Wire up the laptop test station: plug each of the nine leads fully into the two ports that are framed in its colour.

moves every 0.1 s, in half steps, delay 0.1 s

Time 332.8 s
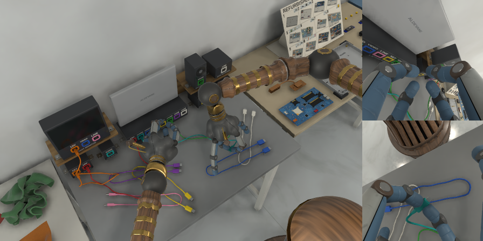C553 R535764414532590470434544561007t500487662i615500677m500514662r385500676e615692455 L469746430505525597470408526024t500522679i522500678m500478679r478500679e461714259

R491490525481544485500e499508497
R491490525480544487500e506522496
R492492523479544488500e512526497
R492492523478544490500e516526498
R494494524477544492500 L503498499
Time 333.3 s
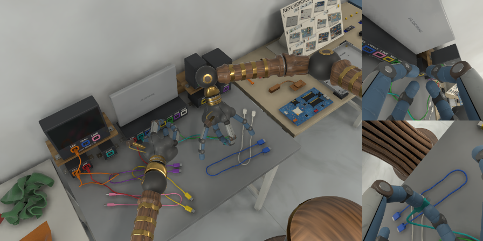C553 R531761420524577441471564571007t500487662i615500677m500514662r385500676e618697455 L469746430505525597470408526024t500522679i522500678m500478679r478500679e461714259

R493494525476544494500
R492494523476544496500 L504500500501500498500
R492494523474546499500 L516506498501498492500
R493496521475546502500e549542498 L531512494500496485500
R493496521475544502500e552550491 L549518494504498477500
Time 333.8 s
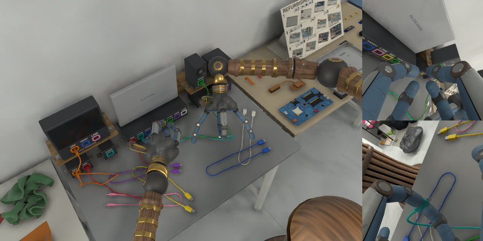C553 R527760425499561421500579561007t500487662i615500677m500514662r385500676e628706455 L471747430505525597465410525024t500522679i522500678m500478679r478500679e462716258

R494496519476544505500e557562482 L561526492509502469500
R492498518477546507500 L570530494515506463500
R492498518476546509500 L578530498518508460500
R494498517477544512500 L578528502517510466500
R493498516478544514500 L576520506515510476500
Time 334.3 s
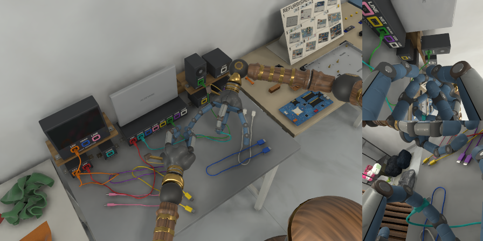C553 R523758431461541418517591537007t500487662i615500677m500514662r385500676e645722451 L490754429515510598439423517024t500522679i522500678m500478679r478500679e472730257

R493498516478546514500e566572451 L564512509510508487500
R492500514479546517500e562574440 L549504509506504496500
R492500512483544519500e554576428 L526500505
R491500509485544519500e547580416
R487500509486546522500e537580407
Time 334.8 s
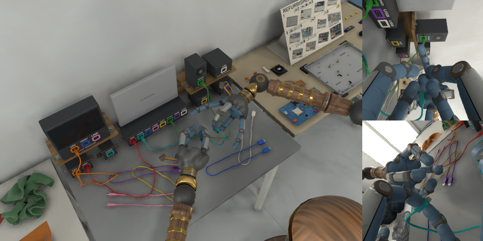C553 R519757436422516440512599510007t500487662i615500677m500514662r384500676e666746431 L502757431519501598433427514024t500522679i522500678m500478679r478500679e477738260

R485500509488546523500
R484498510488540521500
R480498511492534518500 L503500499500502500500
R474500508497522512500 L514500504500508500500
R472500503498510505500 L524500511500514500500
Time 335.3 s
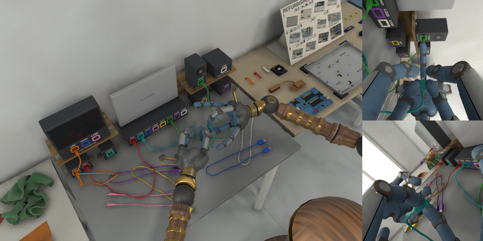C553 R513757440405497468497600500007t500487662i615500677m500514662r384500676e669761410 L503757431521502598433427515024t500522679i522500678m500478679r478500679e476737260

R481500503499504502500 L526500511
L525500507
L523498504
L517496501
hold
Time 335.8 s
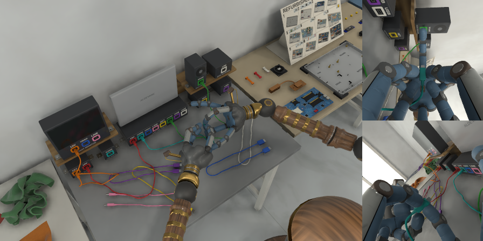C553 R510757441405496470496600500007t500487662i615500677m500514662r384500676e666763408 L509757434526501597434427519024t500522679i522500678m500478679r478500679e473735265

hold
L502500501
hold
hold
L505500498501496498500
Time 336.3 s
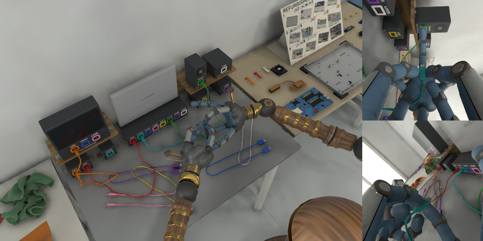C553 R509757441405496470496600499007t500487662i615500677m500514662r384500676e666763408 L509757434526502597434427519024t500522679i522500678m500478679r478500679e474735265

L508500497501492498500t500497500i498500500m500502500r503500500
Lt500492500i492500500m500508500r508500500
L503498499500498500500t500498499i498500499m500503499r503500499
Lt500493496i489500494m500512494r512500494
Lt500496500i497500500m500504500r504500500
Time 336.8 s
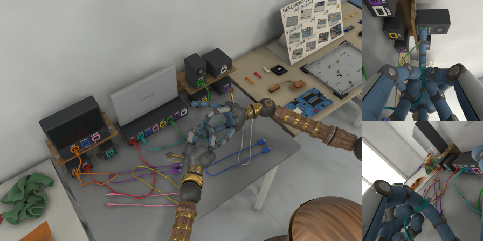C553 R509757441405496470496600499007t500487662i615500677m500514662r384500676e666763408 L510757434523501597433428516015t500517678i517500678m500483678r483500679e479740263

L503498499t500498502i499500502m500499502r498500501
Lt500499502i501500503m499495502
Lt500499500i499500500m499503499r504499499
Lt500492495i489500493m500514493r515499493
Lt500486491i480500487m500523487r524499487
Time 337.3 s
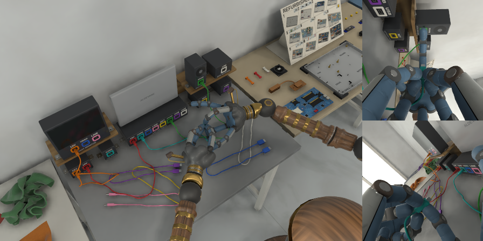C553 R509757441405496470496600499007t500487662i615500677m500514662r384500676e666763408 L510757434523501597433428516009t500513678i514500678m500484678r484501679e479741263

Lt500484490i477500485m499526484r526499483
Lt500486491
Li480501487
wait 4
L503498499
L504498500
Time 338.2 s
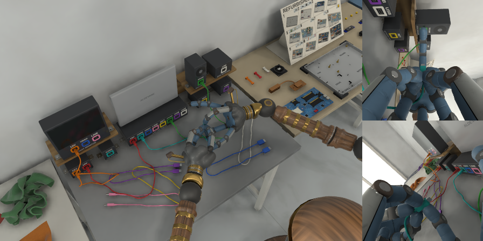C553 R509757441405496471496600499007t500487662i615500677m500514662r384500676e666763408 L510757434523501597433428516002t500509676i510500676m501488677r488502677e479741263

hold
L505498498
hold
Rt500508495m500488491
Rt500503498m500496497
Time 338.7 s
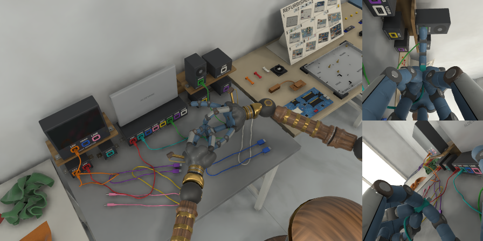C553 R509757441405496471496600499007t500487662i615500677m500514662r384500676e666763408 L510757434522501597433428516002t500509676i510500676m501488677r488502677e480741263

Rt500499500m500501500
Rm500501500
Rt500498499m500501499
Rt500498499m500502499
Rt500493500i509500496m500505500r491500496
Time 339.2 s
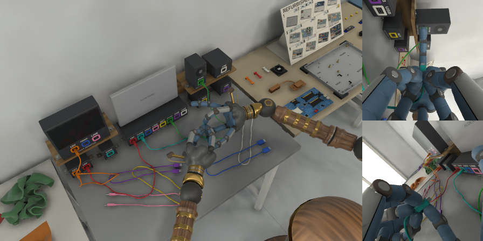C553 R509757441405496471496600499011t500485662i615500677m500516663r384500676e666763408 L510757434522501597433428516002t500509676i510500676m502488677r488502677e480741263

Rt500493501i519500490m500507501r481500490
Ri518500490m500505501r482500490
Ri516500490r484500490
Ri513500491r487500491
Ri511500492r490500492
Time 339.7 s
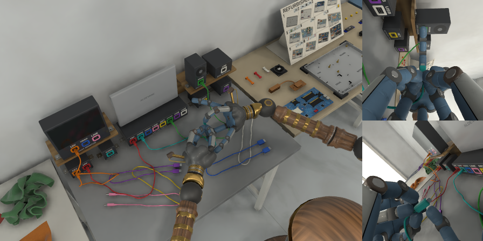C553 R509757441405496471496600499025t500478663i635500666m500522663r365500666e666763408 L510757434522501597433428516002t500509676i510500676m502488677r488502677e479741263

Rr494500495
Rr497500497
Ri502500498
Rr499500499
hold
R504498500
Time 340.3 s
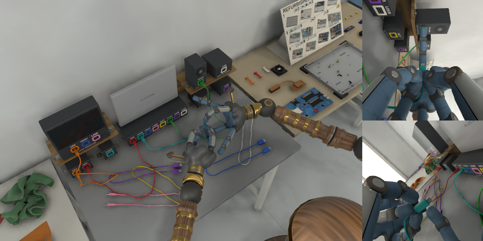C553 R509757441405496470496600499025t500478663i644500659m500523663r354500658e666763408 L510757434522501597433428516002t500509676i510500676m502488677r488502677e479741263

R514498502
R523498504i503500497 L501500498
R527500503502496496500 L485500493499498502500
R526500501504492491500 L466502487499498508500
R514500498506484483500e517456569 L451506482494494519500
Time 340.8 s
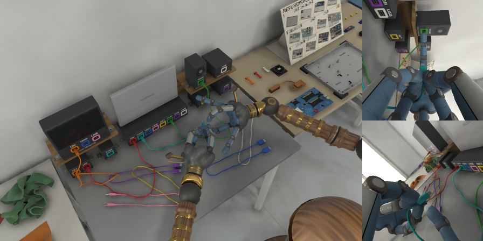C553 R515757442405499468499600501025t500478663i644500660m500523663r354500657e670762409 L506758432521502598434426516002t500509676i510500676m502488677r488502677e478739262

R501500492510476474500t500498500m500501500 L444510479490492528500
R494498489515470467500 L437512478487490534500
R489498486517468466500t500499500 L434512477485488539500e505496474
R482498486520468465500 L432512476484488541500
R480498482524468467500 L430514475484490541500
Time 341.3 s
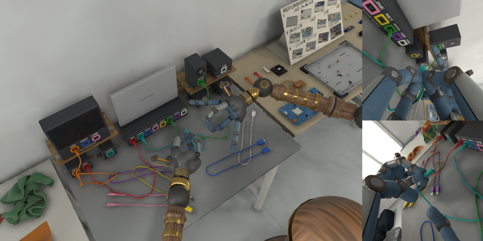C553 R513759439419527448523596515028t500476663i644500660m500523663r354500657e668744432 L490762427510518598457412521002t500509676i510500676m502488677r488502677e477736255

R476498480525468469500 L426516475485490539500
R473500477527468470500 L423516476485490539500
R471502476528468473500e405402556 L423518476483490538500
R469502475529468474500 L423518476483492538500
R468502474533468475500 L423518476483492538500
